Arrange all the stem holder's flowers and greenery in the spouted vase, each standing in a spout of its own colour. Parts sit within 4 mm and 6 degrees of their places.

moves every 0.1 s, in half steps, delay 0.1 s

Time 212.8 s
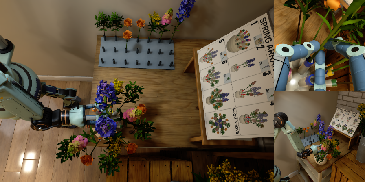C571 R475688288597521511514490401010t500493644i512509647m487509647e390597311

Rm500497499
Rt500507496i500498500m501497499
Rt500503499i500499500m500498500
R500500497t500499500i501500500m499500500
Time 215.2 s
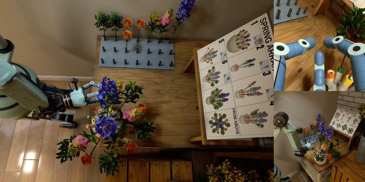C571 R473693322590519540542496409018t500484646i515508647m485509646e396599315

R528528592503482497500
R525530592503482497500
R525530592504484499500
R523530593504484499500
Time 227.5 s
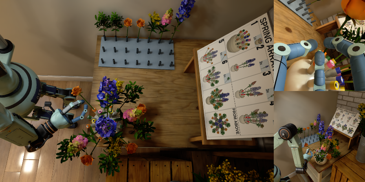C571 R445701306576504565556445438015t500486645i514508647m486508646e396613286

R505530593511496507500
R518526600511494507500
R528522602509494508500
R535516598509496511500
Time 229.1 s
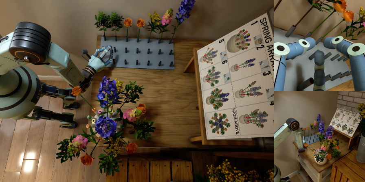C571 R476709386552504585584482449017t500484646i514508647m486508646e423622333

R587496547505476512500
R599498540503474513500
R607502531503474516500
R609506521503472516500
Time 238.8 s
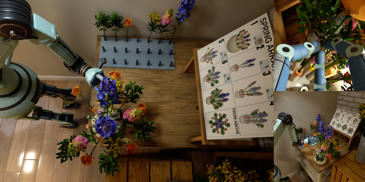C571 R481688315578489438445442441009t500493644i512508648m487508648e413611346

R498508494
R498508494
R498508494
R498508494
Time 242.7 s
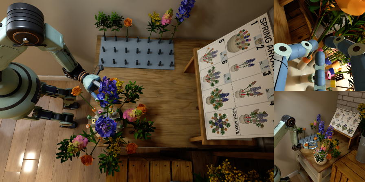C571 R476697313579490439446442440017t500489644i516510648m484510647e419617347

R516514547510480502500t500495502i499499499
R529518556514472504500m501499499
R539520562516468507500
R546518564516468507500t500499500
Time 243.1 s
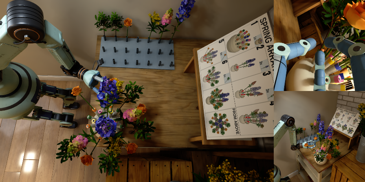C571 R480701324588496452458446427018t500484646i515509647m486509647e417616348

R550516563516466507500
R551514561518464506500
R553512560518464506500
R553510560517464504500
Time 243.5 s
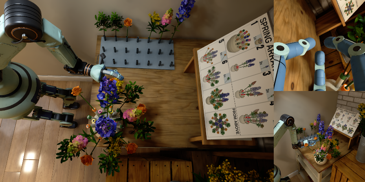C571 R491705339597505476481455413018t500484646i515509647m486509646e417616347

R553508560515464506500
R553506560515464506500
R553506560515462506500
R551506561514462504500
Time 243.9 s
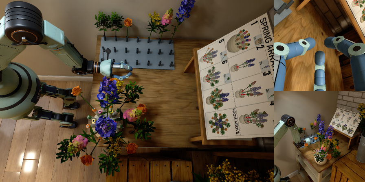C571 R503707353600510502505465406018t500484646i515509647m486509646e418617345

R551504564514464504500
R551502564514464507500
R552504566514462507500
R552506566514464507500
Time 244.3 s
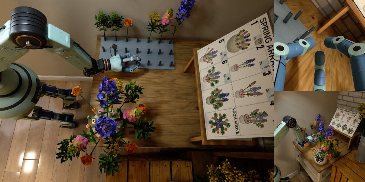C571 R514708368595512529531476408018t500484646i515509647m486509646e422621343

R555506566514464507500
R557506567513464510500
R561510566513464510500
R563514562513464510500
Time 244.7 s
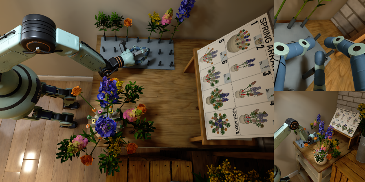C571 R525709384583513554555487418018t500484646i515509647m486509646e427630343

R562518558512464511500
R557522552512466511500
R549524545511472509500
R535520533508480506500
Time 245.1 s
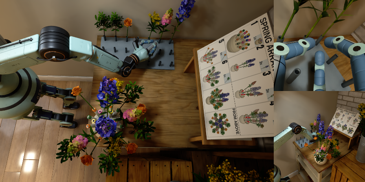C571 R538713397566513574575499434018t500484646i515509647m486509646e435647343

R521512522503488503500
R509506511
R504502505
hold
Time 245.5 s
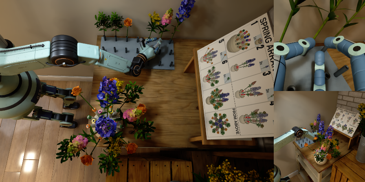C571 R541716401560513579580502440018t500484646i515509647m486509646e437653344

hold
R504500505
R508500509
R514502520501500502500
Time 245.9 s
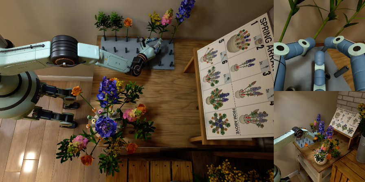C571 R542716402560512579580502439018t500484646i515509647m486509646e437654344

R519502526
R522502529
R520504527
R517502520
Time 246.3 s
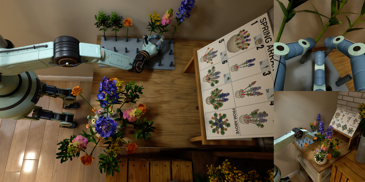C571 R546716408560513579580503440018t500484646i515509647m486509646e438660348

R510502512
R504500505
R501500502
hold
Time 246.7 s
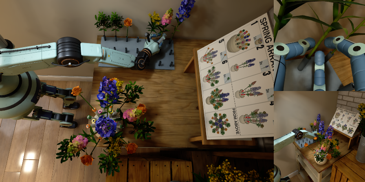C571 R548717410560513579580503440018t500484646i515509647m486509646e438662348

hold
R497502503
R495502504
hold
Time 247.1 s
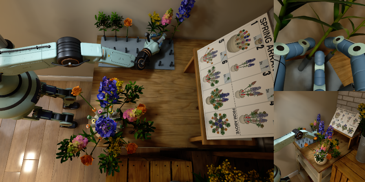C571 R548717411560512579580503439018t500484646i515509647m486509646e438662349

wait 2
Rt500508498i497498499m501499500
Rt500509496
Rt500509496
Rt500509496i498498500
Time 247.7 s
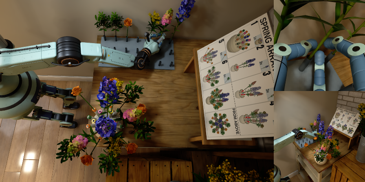C571 R547717411560512579580503440012t500489644i513508647m486508646e438662349

Ri497497500m501499501
Ri498496500m501498501
Ri497495499m501496500
Ri497494498m501495499
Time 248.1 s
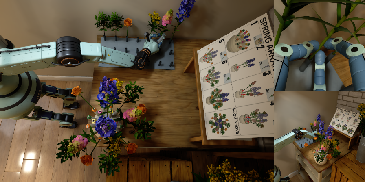C571 R547717411560512579580503440011t500491644i513508648m487509648e438662349

Ri496493497m501495498
hold
hold
R500500500
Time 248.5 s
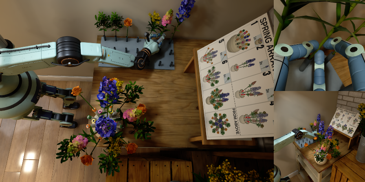C571 R547717411560512579580503440010t500491645i512507647m487508647e438662349

R498498501
R498490501500498500500
R501480502500496500500
R503466500500486500500
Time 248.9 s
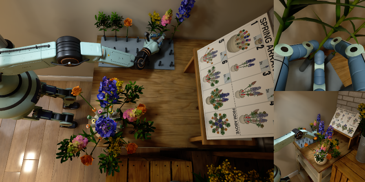C571 R547716411559513580580503440010t500491645i512507647m486508647e438661349

R503458497500478500500
R502458496500478500500
R502462496500484500500
R504470486500494500500
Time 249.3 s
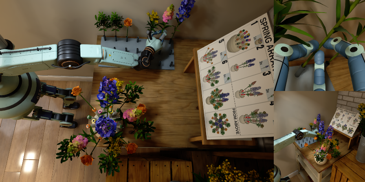C571 R547707411547513587588503452010t500491645i512507647m486508647e438665346

R505482472500504500500
R505490456501512502500
R503494445501516502500
R501494439502522499500
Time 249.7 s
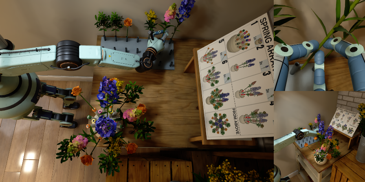C571 R549703404551513585585504448010t500491645i512507647m486508647e438658342

R497492434503526497500
R492486444506530498500
R488480455507534496500
R483476470507536496500
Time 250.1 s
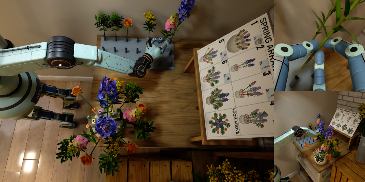C571 R548701390568509573573505432010t500491645i512507647m486508647e434643340

R482474481507536496500
R480474488506536498500
R477478491506536498500
R472480492504536499500
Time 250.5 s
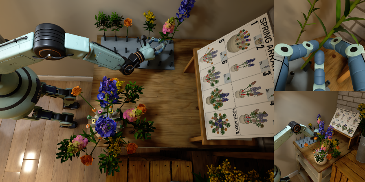C571 R544695385585504553552507415010t500491645i512507647m486508647e428631344

R470482489503538500500
R464486486501538502500
R460490484500538503500
R456490479500538503500
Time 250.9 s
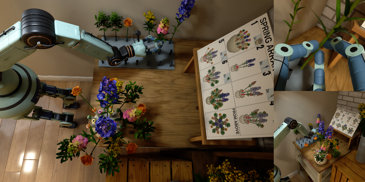C571 R537692381596504527527509404010t500491645i512507647m486508647e422622350

R454490476500538506500
R450490472498536507500
R446492470497536505500
R443490467498538504500
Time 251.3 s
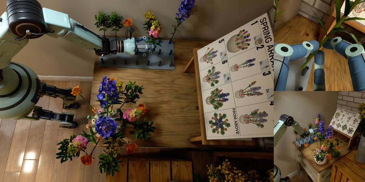C571 R527690374600508501500508400010t500491645i512507647m486508647e415615354

R442486462498538504500
R441484458498538504500
R439480455498540501500
R437478453498538501500
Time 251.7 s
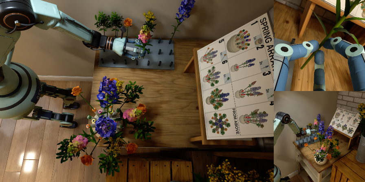C571 R513687364596511474473506404010t500491645i512507647m486508647e408609357

R436476452498538501500
R435474450499540498500
R436474449497540497500
R439474449496538495500
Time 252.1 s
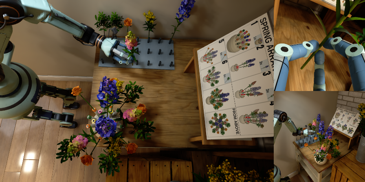C571 R499682351585511448447504415010t500491645i512507647m486508647e403604357

R439472449495538494500
R439474449495538494500
R442476450496538493500
R446478451495538491500
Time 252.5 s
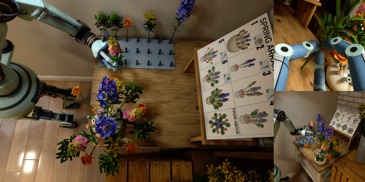C571 R485677339568506427427503432010t500491645i512507647m486508647e400602357

R448480450492538491500
R452484449491538489500
R456488448491536489500
R463496447491536489500
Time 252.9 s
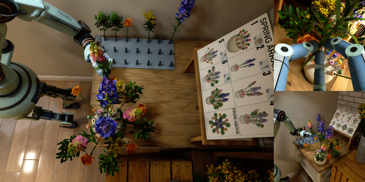C571 R472673327546498411411506454010t500491645i512507647m486508647e402603356

R467502442489536491500
R471512438489534491500
R476520434488534492500
R482526435488530492500
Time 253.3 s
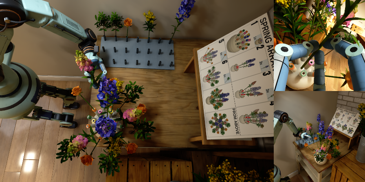C571 R465674314521489403403510478010t500491645i512507647m486508647e410609353

R487528438489526493500
R493524454493516495500
R497518471496508498500
R498510486
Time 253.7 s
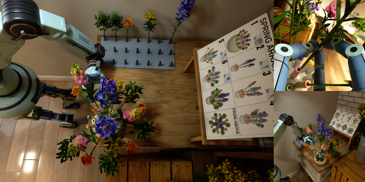C571 R462679302505482402401513493010t500491645i512507647m486508647e417616350

hold
hold
hold
R501500502500500497500
R504502502
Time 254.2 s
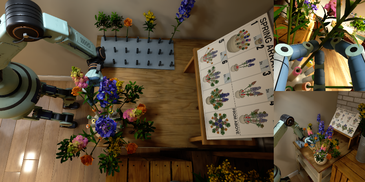C571 R461680301504481402401513494010t500491645i512507647m486508647e417616349

R504504502500500497500
R504504502502498496500
R504506502
R502508499
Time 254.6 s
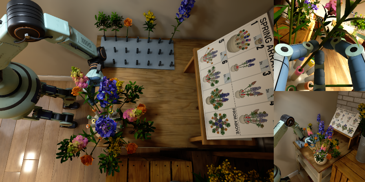C571 R462681301504482402401515493010t500491645i512507647m486508647e418617350

R502510496
R502510496
R503510497
R502510499
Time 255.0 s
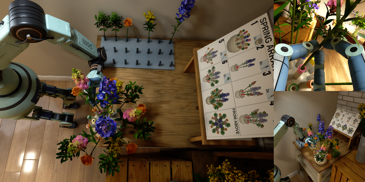C571 R463683301504482402401516493010t500491645i512507647m486508647e419619349

R500510497
R502510496
R502510496
R502510496
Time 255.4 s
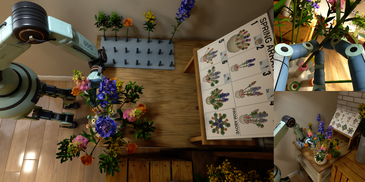C571 R463685300504482402401515493010t500491645i512507647m486508647e420620349

R502510496
R502510496
R502510496
R502510496
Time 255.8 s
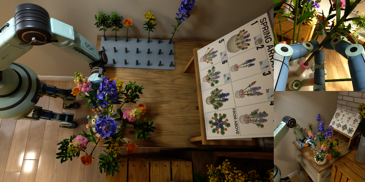C571 R464687299504482402401515493010t500491645i512507647m486508647e422622349

R500510497
R502510499
R503510497
R502510496
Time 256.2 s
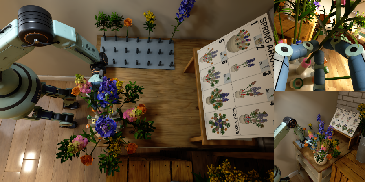C571 R464689298504482402401516493010t500491645i512507647m486508647e423624349

R502510496
R502510496
R502510496
R502510499
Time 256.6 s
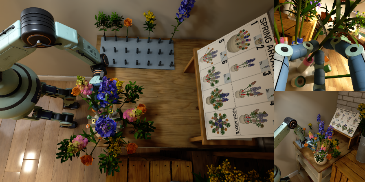C571 R464692297504482402401515493010t500491645i512507647m486508647e424625349

R502510499
R502510496
R500498500
hold
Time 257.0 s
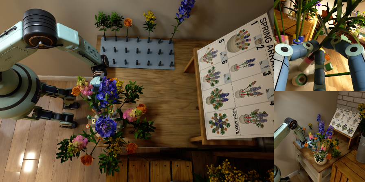C571 R464693297504482402401516493010t500491644i513507647m488508647e425626349

hold
hold
hold
hold
R499500498t500504498i500500499m500499500
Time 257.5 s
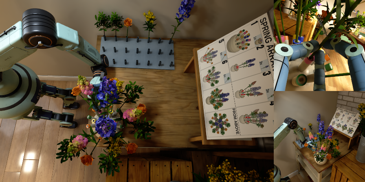C571 R464693297504482402401515493010t500491644i512507647m487508647e424626349

Rt500501500i500500499m500499500
Rt500498500i502500500m498501500
Rt500497500i502500500
Rm498501500
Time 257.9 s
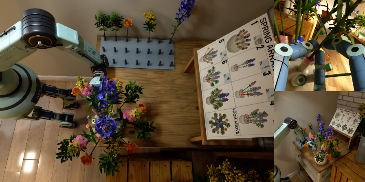C571 R464693297504482402401515493013t500489645i513509647m486509647e424626349

hold
Ri502501500m500499500
Rt500498501i501500500
R500502506t500497502
R499504517
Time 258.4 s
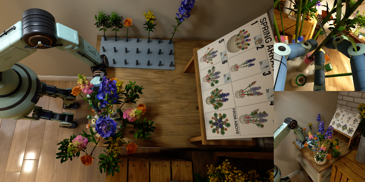C571 R464693297504482402401515493016t500487645i515509647m485509647e424626349

R499506530500498500500t500498501
R503508541501494502500
R510512552503486503500t500499500
R519516560501474504500t500499500
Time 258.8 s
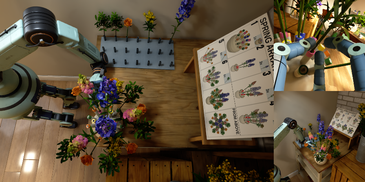C571 R465694305508483402402515490017t500485646i515509647m485509647e424627354

R527516561502466506500
R532514557504464507500
R537512553502464506500
R542512551502462506500
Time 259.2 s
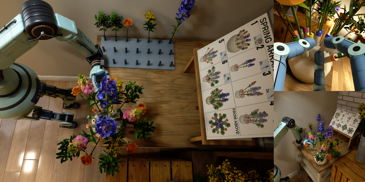C571 R471698318532485406407511466018t500484646i515509647m485508647e422626360

R547510547502462506500
R550508544501462507500
R556508545501460507500
R557506543501462507500
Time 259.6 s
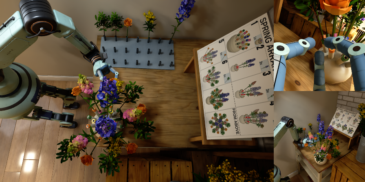C571 R483700328557488419419507442018t500484646i515509647m485508647e421626362

R559506545500462506500
R560506546500460506500
R561506548500460506500
R561506548500460506500
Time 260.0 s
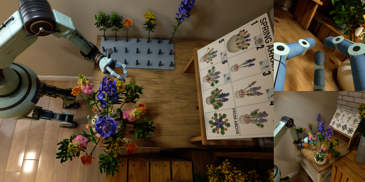C571 R496701339578491438439504421018t500484646i515509647m485508647e421625361

R562506549500460506500
R564506551500460506500
R564506551500460506500
R562506552501460507500
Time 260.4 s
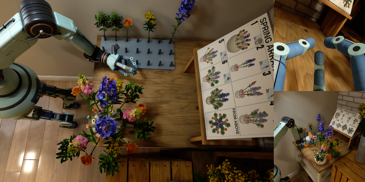C571 R510703352593494463463502407018t500484646i515509647m485508647e422626358

R563506554501462507500
R562506555499462508500
R561504554499460508500
R561504551499460508500
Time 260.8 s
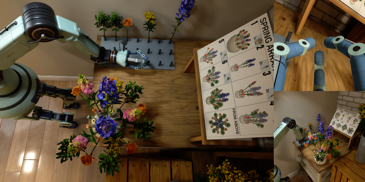C571 R524704365600500490490500400018t500484646i515509647m485508647e424628355

R559506552499460508500
R561508554499460508500
R559508552496462508500
R559508552496462508500
